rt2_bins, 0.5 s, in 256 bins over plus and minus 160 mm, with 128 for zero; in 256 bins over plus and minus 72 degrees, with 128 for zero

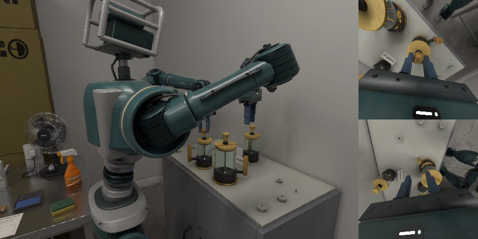R 486 -107 282, 0 0 -100, -93 -36 0, 37. L 418 110 198, -4 -11 -99, -50 86 -7, 27. Base. Camera -146 -695 487, 46 86 -23, 88 -48 -2

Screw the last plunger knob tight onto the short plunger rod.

0 128 128 128 128 128 128 168 128 131 128 132 117 23 255 128 128 128
